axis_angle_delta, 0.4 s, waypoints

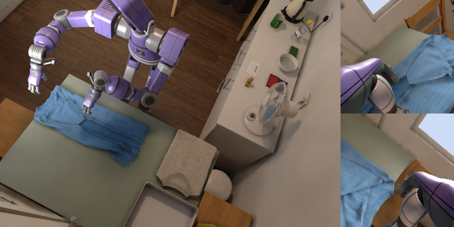R 457 -416 933, -8 0 -100, 99 8 -8, 71, tips 15 4 125, 21 90 125, 4 89 125, -12 90 121. L 438 -115 931, -8 2 -100, -98 18 9, 60, tips 15 -10 125, 22 -84 126, 4 -85 125, -12 -85 122. Base. Camera 969 347 2426, -42 -2 -91, -39 91 16

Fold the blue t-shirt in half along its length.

right position: 0.1 0.0 -0.1; gripper: 7.1; thumb: 0.0 0.0 -0.1; index: 0.0 0.1 0.0; middle: 0.0 0.0 0.0; ring: 0.0 0.1 0.0
left position: 0.1 0.0 -0.1; rotation: 0.29 0.93 0.22 0.1; gripper: 6.0; thumb: 0.0 0.0 0.0; index: 0.0 0.0 0.0; middle: 0.0 0.0 0.0; ring: 0.0 0.0 0.0
base: 0.4 -0.4 9.6
